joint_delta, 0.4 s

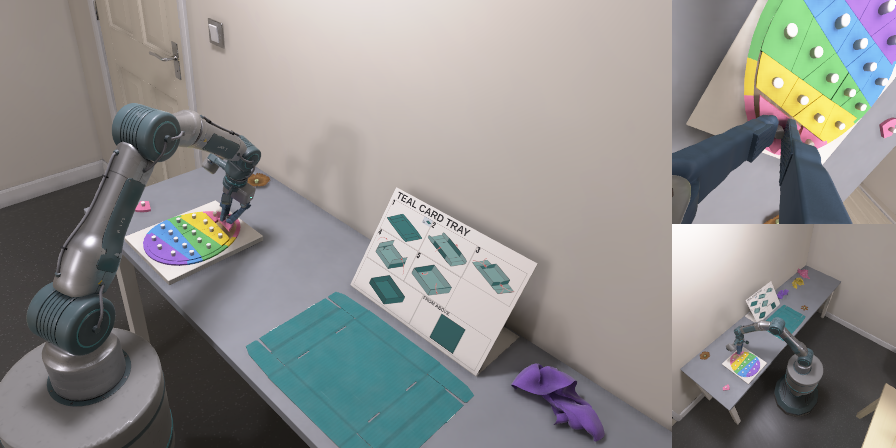R joints 5 37 90 21 56 -13, 634 25 819, 2 30 -95, 7 95 30, 10. Torso joints 21. Base. Camera -512 -773 1768, 76 29 -57, 39 -92 5

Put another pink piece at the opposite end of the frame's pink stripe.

R496514498502487498493
